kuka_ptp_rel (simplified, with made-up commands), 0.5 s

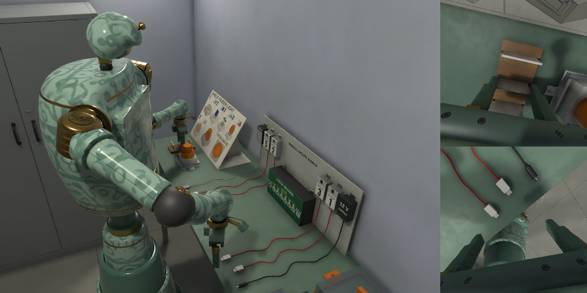R joints 75 31 -117 97 -131 68 -122, 382 -154 897, 0 0 -100, 0 -100 0, 110. L joints -7 24 66 69 52 -106 -7, 103 661 843, 0 0 -100, 46 -89 0, 55. Torso joints 483. Base. Camera 450 -973 1780, -7 86 -50, 100 9 1

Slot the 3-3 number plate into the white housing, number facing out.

R: PTP_REL {A1 0.00, A2 0.05, A3 0.00, A4 0.02, A5 0.00, A6 -0.03, A7 -0.01}
L: PTP_REL {A1 0.11, A2 -0.80, A3 1.88, A4 5.71, A5 2.59, A6 -7.57, A7 3.69}
L: GRIP(50.7)
